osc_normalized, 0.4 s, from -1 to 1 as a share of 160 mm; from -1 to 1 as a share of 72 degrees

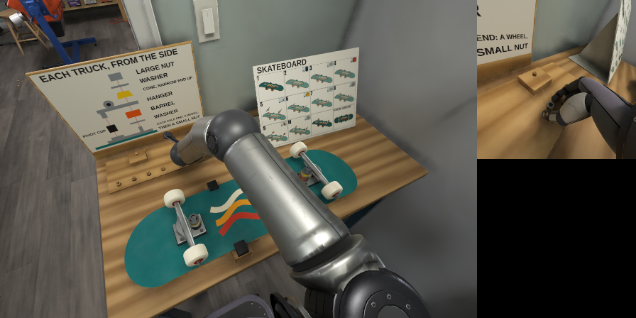R 655 -123 18, 49 12 -87, 24 -97 0, 14, tips 13 21 105, 13 58 106, 5 36 62, -8 34 55. Base. Head -25 52. Camera 119 -33 636, 56 -26 -79, -42 -91 0

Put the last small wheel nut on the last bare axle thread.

[0.005, 0.004, 0.000, 0.000, 0.000, 0.000, 0.91, 0.001, 0.047, -0.003, 0.000, -0.055, -0.002, 0.000, 0.000, 0.000, 0.000, 0.000, 0.000, 0.000, 0.000, 0.000, 0.000, 0.000]
